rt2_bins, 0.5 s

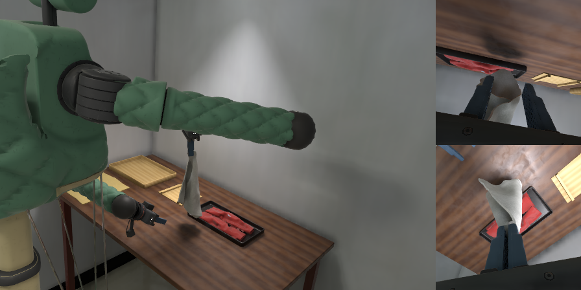R 575 -84 375, 10 0 -100, 49 87 5, 3. L 420 -84 120, 82 1 -57, -1 100 0, 41. Base. Camera -443 -1088 957, 71 60 -35, 67 -74 9

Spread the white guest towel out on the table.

0 128 128 128 128 128 128 255 128 128 128 128 128 128 161 128 128 128
